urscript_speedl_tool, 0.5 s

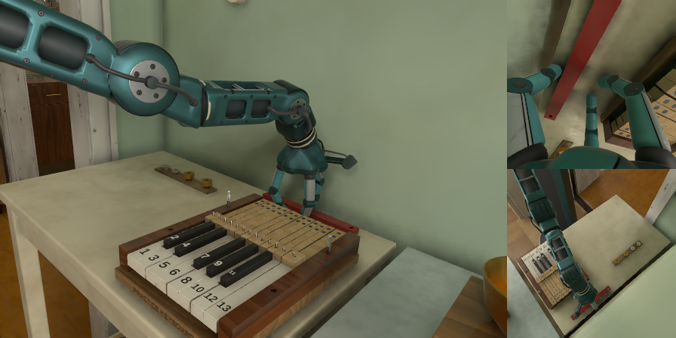R 110 341 719, 0 100 -1, -68 -1 -73, 50, tips 0 -60 152, 17 10 153, -18 10 153. Base. Camera 358, 2 33 94, 100 -6 0

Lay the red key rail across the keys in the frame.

speedl(in_tool([0.000, 0.000, 0.006, 0.00, 0.00, 0.00]), a=5)
rq_move(184)
set_thumb([0.000, 0.026, 0.003])
set_index([0.000, 0.000, 0.000])
set_middle([0.000, 0.000, 0.000])
set_base([0.000, 0.000, 0.000])
